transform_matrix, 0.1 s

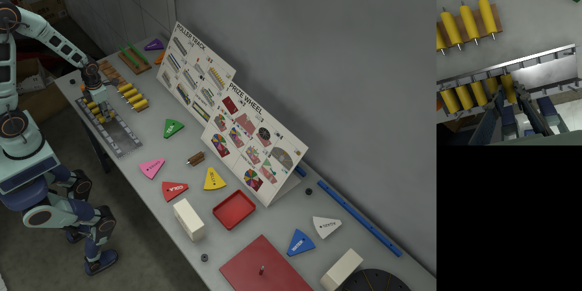R 356 37 63, 0 0 -100, 0 -100 0, 23. Base. Camera 98 -1052 1223, 38 46 -80, 78 -62 1
matrix: 1.000 -0.003 0.004 0.356 -0.003 -1.000 -0.001 0.037 0.004 0.001 -1.000 0.063; gripper: 0.023
base: 0.000 0.000 0.000

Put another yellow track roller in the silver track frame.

matrix: 1.000 -0.004 0.005 0.356 -0.004 -1.000 -0.001 0.037 0.005 0.001 -1.000 0.060; gripper: 0.014
